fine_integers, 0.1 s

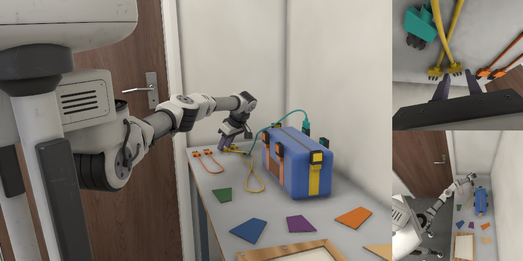R 913 332 22, -3 51 -86, -100 -6 0, 36. Base. Camera 1 -567 467, 62 73 -28, 75 -66 -6
91288,33246,2245,-19833,18667,5467,3568,0,0,0

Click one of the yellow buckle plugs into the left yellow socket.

91295,32465,1946,-19839,18669,5457,3568,-1,-2,-4
